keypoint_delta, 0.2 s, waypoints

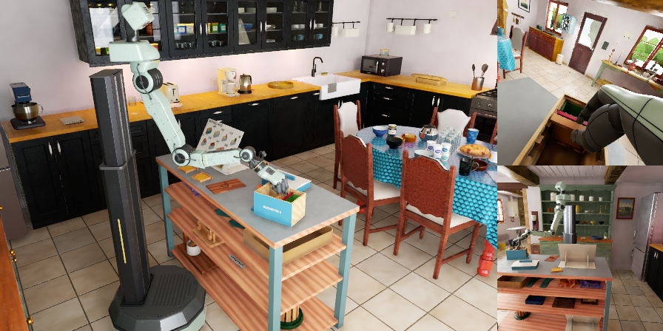R 161 870 1725, 28 95 12, 76 -14 -63, 2, tips 20 42 148, 21 74 150, 8 54 75, -13 51 68. Base. Camera 1007, 0 39 92, 100 1 0

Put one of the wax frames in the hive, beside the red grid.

R500500500502499498495501503t500502498i501496499m500500500r500499500 B500500500
